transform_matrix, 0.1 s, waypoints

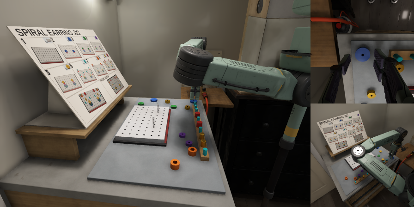R 524 -264 51, 0 1 -100, 0 100 1, 52. Base. Camera 601 588 345, 14 -91 -38, -99 -14 -1
matrix: -1.000 0.002 0.000 0.524 0.002 1.000 0.005 -0.264 0.000 0.005 -1.000 0.051; gripper: 0.052
base: 0.000 0.000 0.000

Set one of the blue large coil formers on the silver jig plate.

matrix: -1.000 0.000 0.000 0.524 0.000 1.000 0.000 -0.264 0.000 0.000 -1.000 0.043
